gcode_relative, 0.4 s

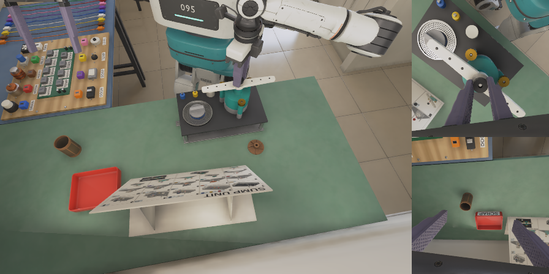R 418 -320 1124, 46 14 -88, -30 95 0, 128. L 262 216 1016, 0 0 -100, -98 20 0, 27. Base. Camera 747 300 1572, -41 -18 -90, -35 94 -3

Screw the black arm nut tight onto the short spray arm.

T2 G91 G1 X-0.1 Y0.0 Z-0.3 A0.0 B0.0 C-47.7 S15.4
